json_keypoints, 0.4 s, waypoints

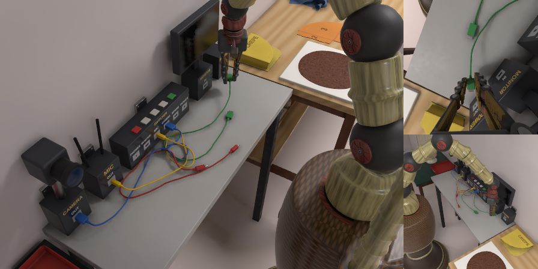R 566 -319 75, 5 -7 -100, 82 57 0, 20. Base. Camera 49 683 910, 38 -60 -71, -85 -53 0
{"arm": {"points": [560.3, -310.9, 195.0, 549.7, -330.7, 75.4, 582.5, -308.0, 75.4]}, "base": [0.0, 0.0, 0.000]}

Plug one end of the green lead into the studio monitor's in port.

{"arm": {"points": [543.3, -285.7, 195.7, 547.8, -299.0, 76.1, 556.0, -280.7, 76.1]}}
